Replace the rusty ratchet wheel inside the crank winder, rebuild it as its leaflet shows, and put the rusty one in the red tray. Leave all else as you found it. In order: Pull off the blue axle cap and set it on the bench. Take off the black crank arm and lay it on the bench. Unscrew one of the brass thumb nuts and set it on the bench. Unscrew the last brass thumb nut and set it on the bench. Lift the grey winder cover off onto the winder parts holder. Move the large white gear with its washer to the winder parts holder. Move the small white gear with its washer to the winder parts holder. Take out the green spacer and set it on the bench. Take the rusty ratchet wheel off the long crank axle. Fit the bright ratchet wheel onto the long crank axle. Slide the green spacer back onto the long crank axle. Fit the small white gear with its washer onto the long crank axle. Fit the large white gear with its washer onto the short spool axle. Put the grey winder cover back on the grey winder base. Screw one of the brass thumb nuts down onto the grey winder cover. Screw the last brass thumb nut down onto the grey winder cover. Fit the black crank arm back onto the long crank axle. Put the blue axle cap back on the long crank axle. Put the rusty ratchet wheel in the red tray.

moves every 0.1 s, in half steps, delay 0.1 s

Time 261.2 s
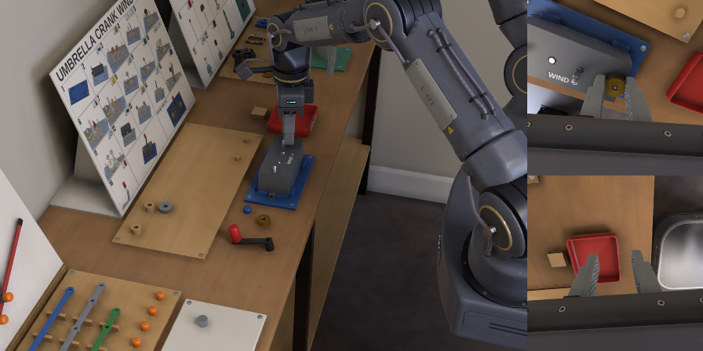C537 R532730649500600500597500475038e594628630 L515740602500600500484500599023e555645544

L501498498500384500500
L501498498500382500500
L501498498500384500500
L503498499500384500500
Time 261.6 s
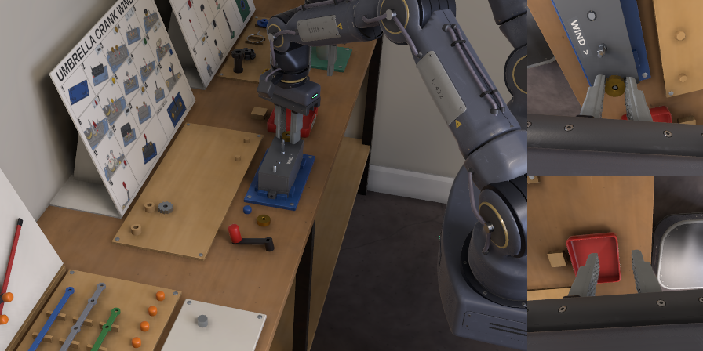C537 R532730649500600500597500475038e594628630 L515740602500600500413500550023e561646548

L501498498500384500500
L502498496500384500500
L502498496500388500500
L501498498500422500500
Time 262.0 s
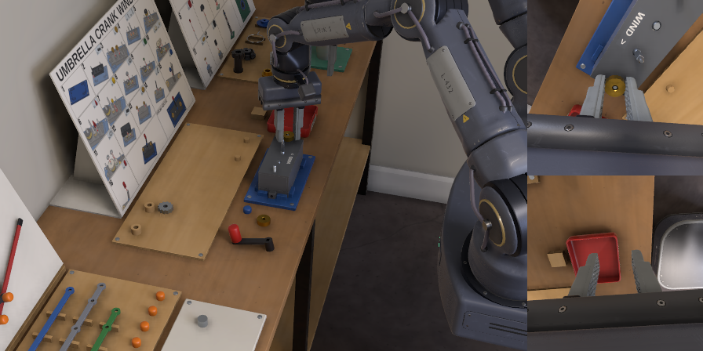C537 R532730649500600500597500475038e594628630 L515740602500600500406500465023e567648552

hold
L501498498500494500500
hold
hold
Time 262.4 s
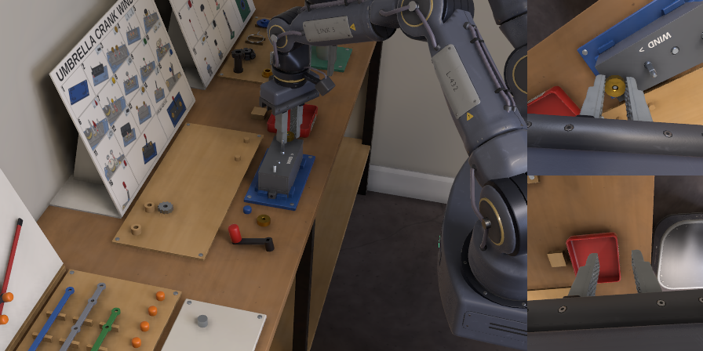C537 R532730649500600500597500475038e594628630 L516740602500600500424500435023e569649553

L501498498500500500510
hold
hold
hold
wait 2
